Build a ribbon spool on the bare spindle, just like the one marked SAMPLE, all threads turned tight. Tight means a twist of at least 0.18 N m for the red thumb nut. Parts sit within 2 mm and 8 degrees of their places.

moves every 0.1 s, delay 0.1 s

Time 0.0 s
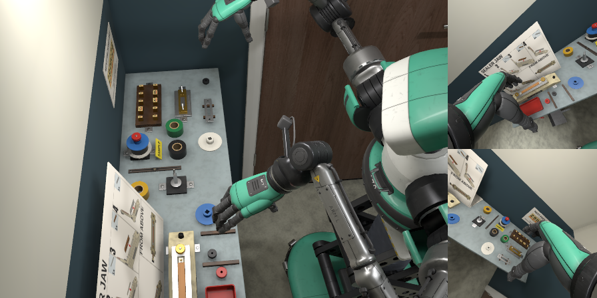C553 R499686480501600501401501484096t515488623i521606624m504606625r487607622l472604602e574693523 L509703365500600500599500515096t515512623i521394624m504394625r487393622l472396602e571683296

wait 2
Ri501500500r500489501l500498501
Ri502500500m501500500r500458494l502476507
Ri502500500m502500500r502437467l506446496
Rm502500500r503451448l507440468
Rl505463455
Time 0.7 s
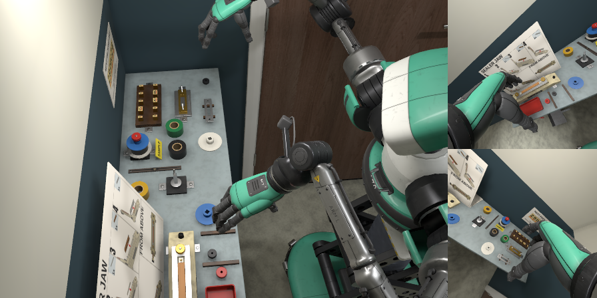C553 R499686480501600501401501484096t515488623i523605624m505606625r488561613l474575609e574693523 L508703365500600500599500515096t515512623i521394624m504394625r487393622l472396602e571683296

Rl501490465
Rl500500486
Ri500498501r500500495l500501495
R499505499500499500500t500506501i500491501m500494500l501501497 L501500493500501500500
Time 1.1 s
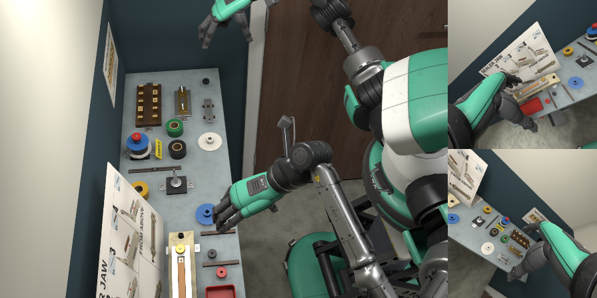C553 R499686480501600501401501484096t515488623i523606624m506606625r490540571l478538563e574693523 L509703365500600500599500515096t515512623i521394624m504394625r487393622l472396602e571683296

R497513497500498500500t500511501i500486501m500488500 L502500481500502500500
R494524495500497500500t500512501i501488500m500488500l500500499 L504500465500504500500
R492533493500496500500t500513500i501490500m500488500 L506500452500507500500
R491539492500495500500t500512500i500489500m500488500 L507500444500508500500
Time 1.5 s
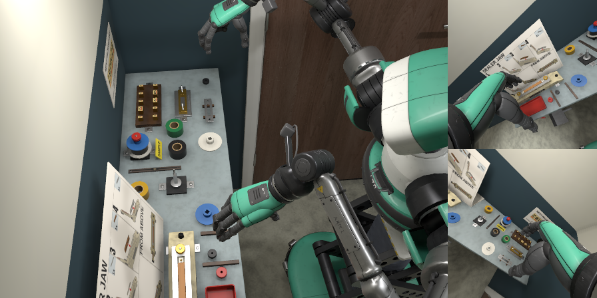C553 R498692479501600501402501482081t515498624i523592626m506596625r490540566l479539560e575695524 L509703358500600500599500512096t515512623i521394624m504394625r487393622l472396602e575686291

R490542492500495501500t500513500i500489500m500488500 L507500442500507500500e538517475
R489544492500495501500t500502500i500501500m500499500 L506500451500506500500e534513481
R489545492500494500500t500511499i500497499m500496499r500500499l500500499 L505499464500505500500
R489545492499494500500t500501500i500497500m500497500r500501500l501500500 L502499479
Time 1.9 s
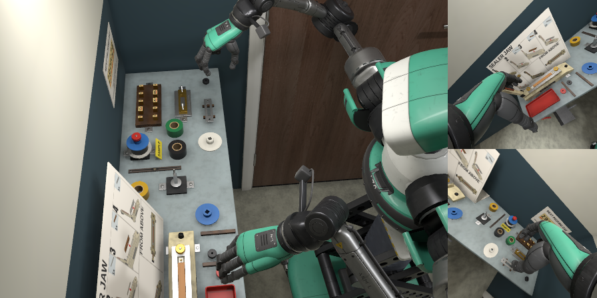C553 R494709476500600501403500475056t515511624i524581626m506583625r490540566l479539560e578701526 L511703335499600500600501502096t515512623i521394624m504394625r487393622l472396602e590693281

R489545493499495501500t500504500m500495500 L500499491
R490545493500495501500t500503500i500498500m500498500
R491546493500495500500t501516498i499493499m500494499r500500498l500500498
R492546494500496500500t500499500i500499500m500498500r500499500l499500500
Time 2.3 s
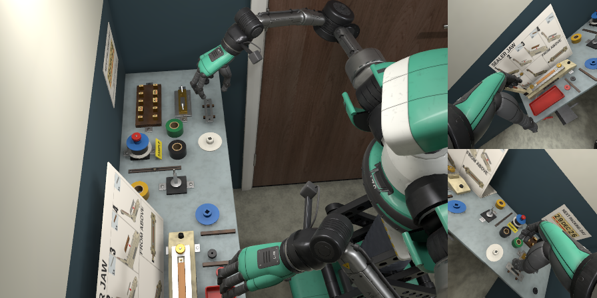C553 R489727473500600500406500467048t515516624i524578626m506580625r490541566l479539560e579705526 L512703330500600500600500499096t515512623i521394624m504394625r487393622l472396602e593694279

R493546495500497501500t500495500i500502500
R494545496500497501500r500500501l500500501
R496545497
R497543498 L500500500500501500500
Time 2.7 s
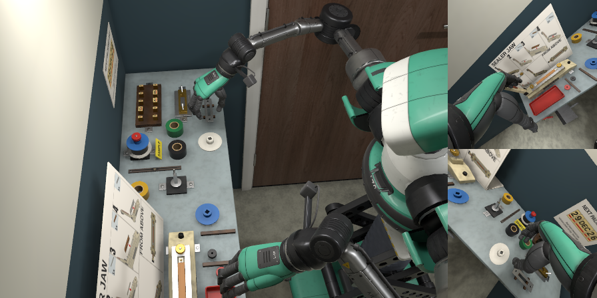C553 R487744471500600501407500463045t515517624i524577625m506577625r490540566l478539559e579707527 L512703330500600500600500499096t515512623i521394624m504394625r487393622l472396602e593694279

R499538499500499500500
R499527499
R500512500
hold
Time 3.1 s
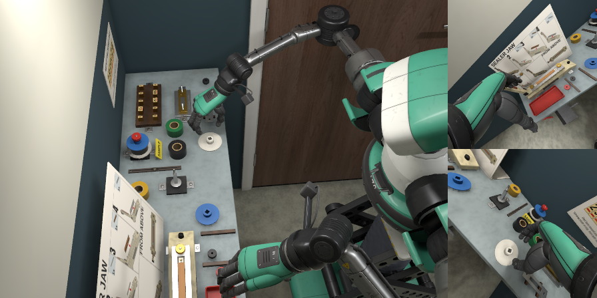C553 R486761470501600500408501461048t515515624i524578625m506577625r490540566l479539560e578709526 L512703330500600500600500499096t515512623i521394624m504394625r487393622l472396602e593695279

hold
hold
hold
R500509498t500503500i500497500m500497500
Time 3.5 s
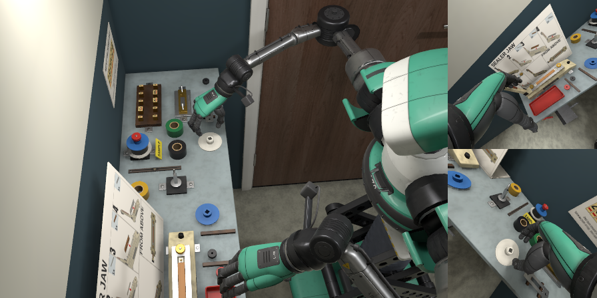C553 R486762470500600500408500461048t515515624i524578625m506577625r490540566l479539560e579709526 L512703330500600500600500499096t515512623i521394624m504394625r487393622l472396602e593695279

R501518497t500505500i500495500m500495500
R502521496
R502519497t500504500i500496500m500495500
R501516498t500503500i500496500m500495500
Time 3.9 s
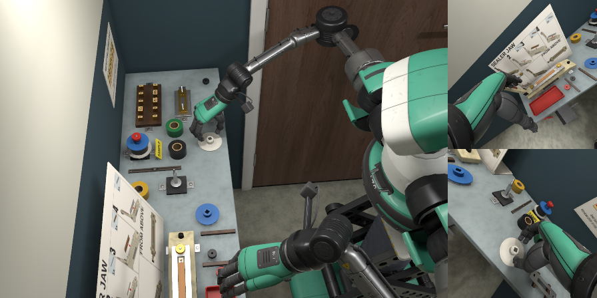C553 R486769469500600500408500461039t515520624i524574625m506573625r490540566l479539560e578709526 L512703330500600500600500499096t515512623i521394624m504394625r487393622l472396602e593695279

R501513499t500503500i500496500m500495500
R500507500t500503500i500496500m500495500
Rt500503500i500496500m500495500
Rt500503500i500496500m500495500
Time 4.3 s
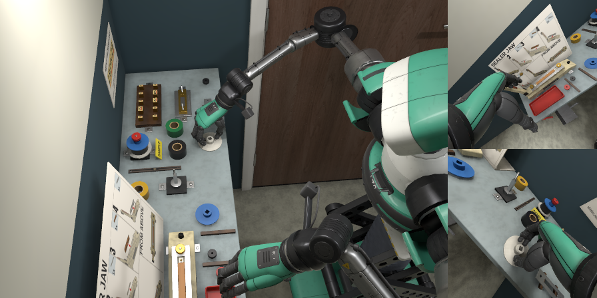C553 R486773468500600500408500461029t515523624i524569625m506566625r490540566l479539560e577710526 L512703330500600500600500499096t515512623i521394624m504394625r487393622l472396602e593695279

Rt500503500i500496500m500495500
Rt500503500i500496500m500495500
Rt499503500i500496500m500495500
Rt499499500i500496500m501500500
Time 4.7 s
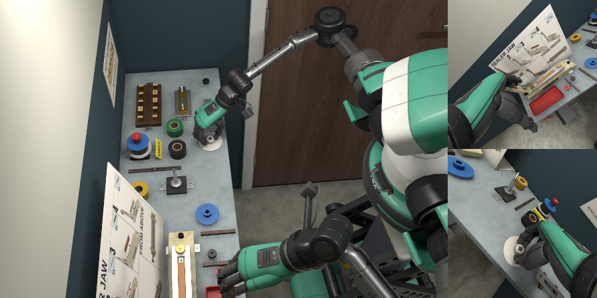C553 R486773468500600500408500461021t516526624i524564625m506561625r490540566l479539560e577710526 L512703330500600500600500499096t515512623i521394624m504394625r487393622l472396602e593695279

Ri500496500m500501500
Ri500495500
R501497500t500504499i500499499m500498499
R501487500500501500500t501511498i499498499m500495498r500500498l500500498
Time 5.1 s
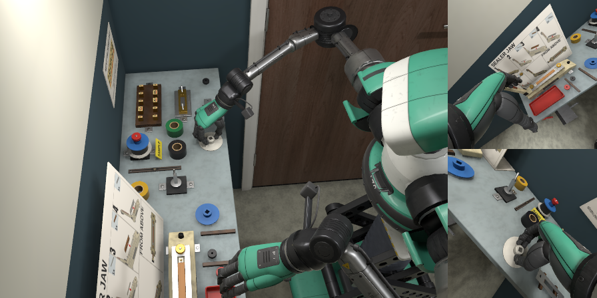C553 R486773468500600500408500461021t515524624i524559626m506561626r490540566l479539560e577710526 L512703330500600500600500499096t515512623i521394624m504394625r487393622l472396602e593695279

R500473500i499498499m500495498r500500497l501500497
R500458499500502500500t501510498i499496499m500495498
R498449496500503500500t501511498i499494498m500494498r500500497l501501497
R492449486500506500500t501513497i499493498m499493497r500500497
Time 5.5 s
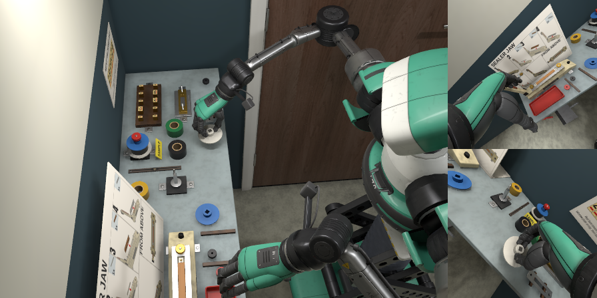C553 R486761468500600500407500463018t515527624i523561625m506560625r491540563l479539557e578709526 L512703330500600500600500499096t515512623i521394624m504394625r487393622l472396602e593695279

R485456475499508500500t502515496i499492497m499492497l500500498
R478470463500511500500t502517495i499492497m499492496r500500497l500500498e461483483
R473484456500512500500t501513497i499494498m500494498l500500498e453480474
R471493452500512500500i499494498m500494497r499501497l500501498e452481468
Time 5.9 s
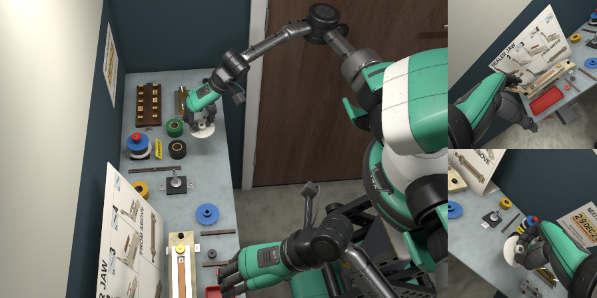C553 R479745457500600500403500475017t515528624i524560625m506559625r491540560l479540554e569704522 L512703330500600500600500499096t515512623i521394624m504394625r487393622l472396602e593695279

R471498451500512500500t501516496i499493498m500493497l500501498e453485463
R471499451500512500500t502518495i498492497m500492496e456487459 L501499500
R472500454500512500500t502519494i498491497m500491496r500501499l500501499e460489456
R478500463500510501500
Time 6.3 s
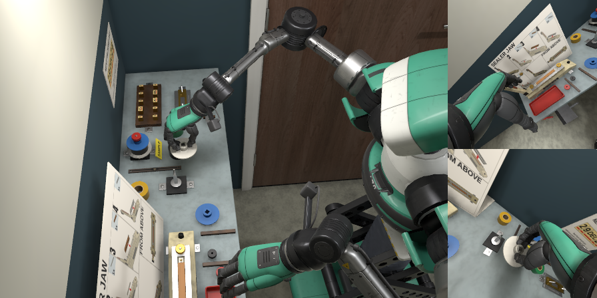C553 R467745438501600500400501492017t515528624i523560625m506559625r490541557l478541552e549698508 L512703330500600500600500499096t515512623i521394624m504394625r487393622l472396602e593695279

R485501473500507501500r500501499
R492500486
Rt500512497i499493498m499494498r500501499
hold
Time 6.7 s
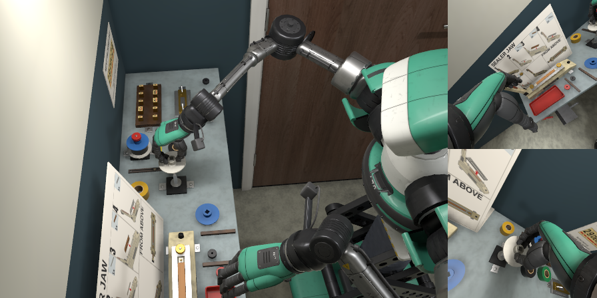C553 R461745428500600500400500500017t515528624i523560625m506559625r490542556l478542551e540695496 L512703330500600500600500499096t515512623i521394624m504394625r487393622l472396602e593695279

Rm500494497r500501499
R501501500
R502509499501500501500
R502518498502500501500
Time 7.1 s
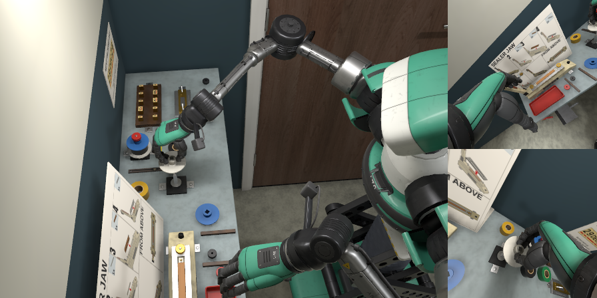C553 R461745428500600500400500500017t515528624i524560625m506559625r490543556l478542551e540695496 L512703330500600500600500499096t515512623i521394624m504394625r487393622l472396602e593695279

R502524498502500501500
R501525498
R501524500
R500520500e499503499
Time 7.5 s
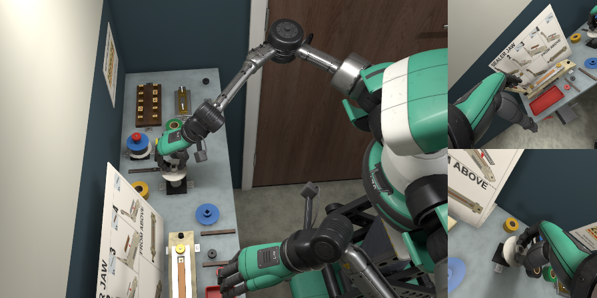C553 R462755427499600502400499500017t515528624i524560625m507559625r490543556l478542551e539699496 L512703330500600500600500499096t515512623i521394624m504394625r487393622l472396602e593695279

R500520500
R500522500
R501525501
R500523501
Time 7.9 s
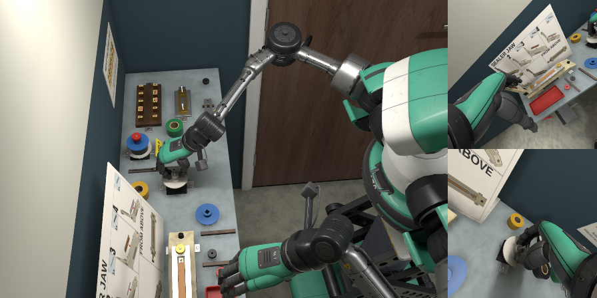C553 R462762427499600502400499500017t515528624i524560625m507559625r490543556l478542551e538701495 L512703330500600500600500499096t515512623i521394624m504394625r487393622l472396602e594694279

R500514501t501514496
Rt501513497i499494498
hold
hold
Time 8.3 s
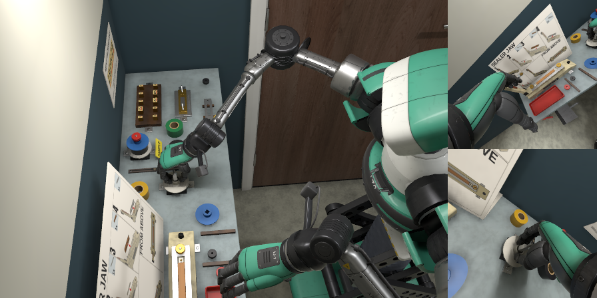C553 R462768427499600502400499500017t516528624i524560625m507559625r490543556l478542551e538703495 L512703330500600500600500499096t515512623i521394624m504394625r487393622l472396602e593695279

Rt500509497i499495498m499495498
R500499501t500503499i500498499m500498499
R500498501t500499500i500501500m500501500
Rt500499500i500501500m500502500
Rt500499500i500502500m500502500
R500497500t500498500i500502500m500503500
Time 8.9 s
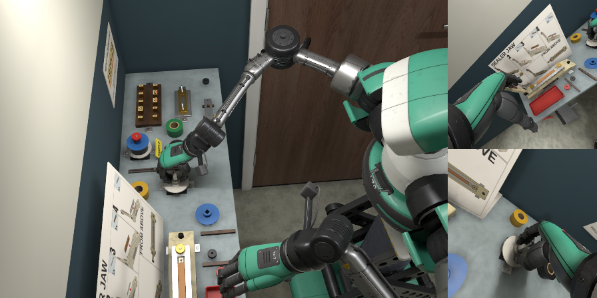C553 R462768427499600502400499500021t516526624i524562625m506561625r490543556l478542551e538703495 L512703330500600500600500499096t515512623i521394624m504394625r487393622l472396602e593695279

R500487499500499500500t499495500i500507500m500507500r500499501l500499501
R500474499500497500500t499490500i500512500m500513500r500497503l500500503
R501459500500495500500t499486500i500516500m500517500r500498506l500499503
R501451503500493500500t500484500i500517500m500518500r500499504l501497504e508482508
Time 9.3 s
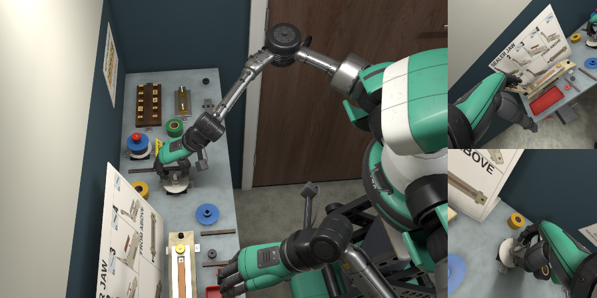C553 R462761427499600502400499497039t515518624i524572625m506571625r490541558l478541553e538702496 L512703330500600500600500499096t515512623i521394624m504394625r487393622l472396602e593695279

R500454513500489500500t500483500i500517500m500518500r500500503l501498504e513485515
R500466523500484500500i500513500m500513500r500500502l501499504e516492520
R499481531499482499500t500494500m500508500r500500502
R499492534499481499500t500499500r500500502l500500502
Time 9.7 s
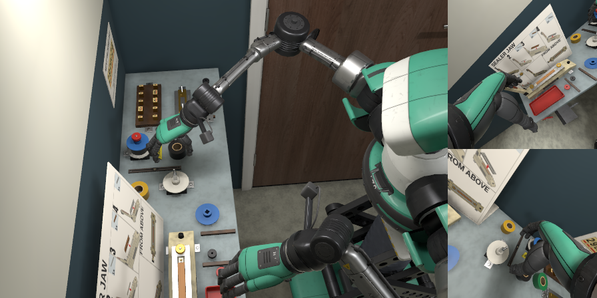C553 R462746432498600502401499483075t515501625i524591626m506591625r490540562l479539557e543697501 L512703330500600500600500499096t515512623i521394624m504394625r487393622l472396602e593694279

R499499536499481499500r500500502
R499501535500481500500r500500502
R498504535500481500500r500500502
R499509534500481499500
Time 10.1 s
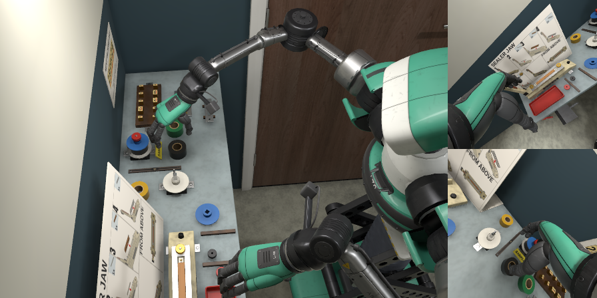C553 R462744448499600501411499455079t515500624i524593625m506594625r490540565l479539559e550700510 L512703330500600500600500499096t515512623i521394624m504394625r487393622l472396602e594694279

R499520531500482499500
R499532525500483500500
R499536516500488500500
R500532507500493500500
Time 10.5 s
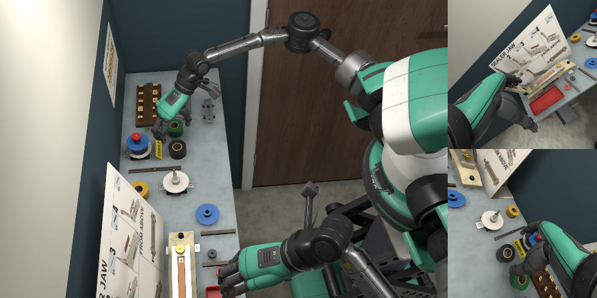C553 R461752458500600500423500436079t515500624i524593625m506594625r490540566l479539559e554705513 L512703330500600500600500499096t515512623i521394624m504394625r487393622l472396602e594694279

R500520502
R500507500500499500500
R500500500
hold
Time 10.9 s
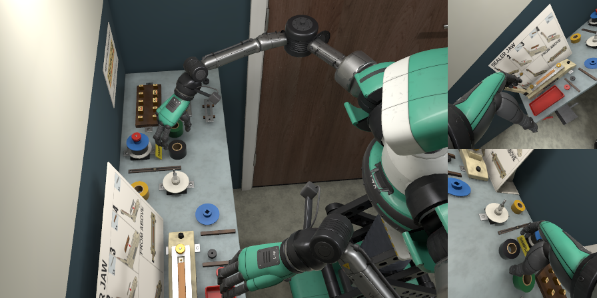C553 R461761460500600500428500431079t515500624i524593625m506594625r490540566l479539559e554708513 L512703330500600500600500499096t515512623i521394624m504394625r487393622l472396602e594694279

R501501499t500502500i500497500m500497500e500496500
R501509498t500504500i500495500m500495500
R501516496t500504500m500495500
R501521495t500504500i500495500m500495500
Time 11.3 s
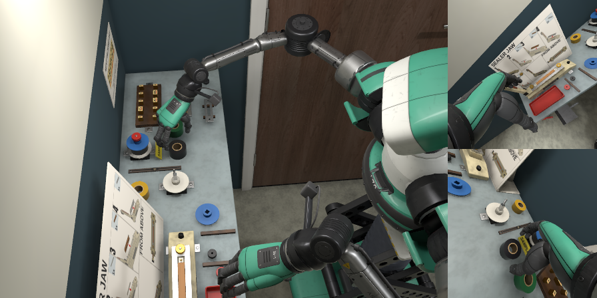C553 R461763459500600500428500431073t515502624i524589625m506590625r490540566l479539559e554707513 L512703330500600500600500499096t515512623i521394624m504394625r487393622l472396602e594694279

R500520495t500504500i500495500m500495500
R500517496t500504500i500495500m500495500
R500513498t500504500i500495500m500495500
R500507499t500504500i500495500m500495500
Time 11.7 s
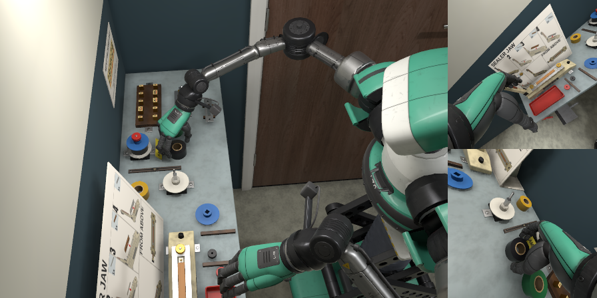C553 R461771458500600500428500431062t515507624i524584625m506584625r490540566l479539559e552710512 L512703330500600500600500499096t515512623i521394624m504394625r487393622l472396602e594694279

Rt500504500i500495500m500495500
Rt500504500i500495500m500495500
Rt500504500i500495500m500495500
Rt500499500i500498500m500495500
Rt500505500i499498500m500499500
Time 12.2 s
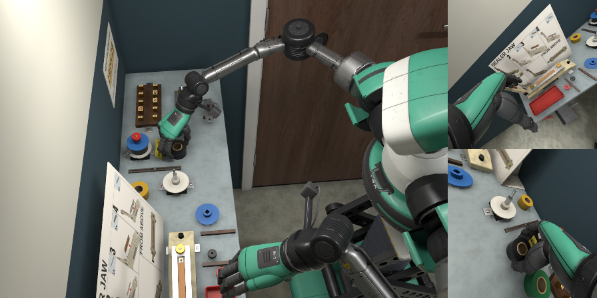C553 R461772457500600500428500431052t515511625i524577626m506577625r490540566l479539559e552710512 L512703330500600500600500499096t515512623i521394624m504394625r487393622l472396602e594694279

Rt501514499i499495499m500496499r500500498l500501498
Rt501522497i499492499m500493498r500500497l501500497
Rt501521497i499491498m500491497r500500497l501501497
R500497500t501522496i499488498m500489497r500500497l501501498
R500488500r500500497l500500498
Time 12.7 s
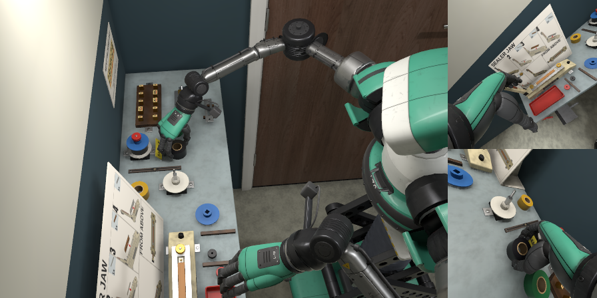C553 R461772457500600500428500431049t515513624i524577625m506577625r490540563l479540556e552710512 L512703330500600500600500499096t515512623i521394624m504394625r487393622l472396602e594694279

R500477500r500500497l500500498
R501464499r500500497l500500498
R501455497500499500500e500486500
R501452488r500501497l500501498e496483496
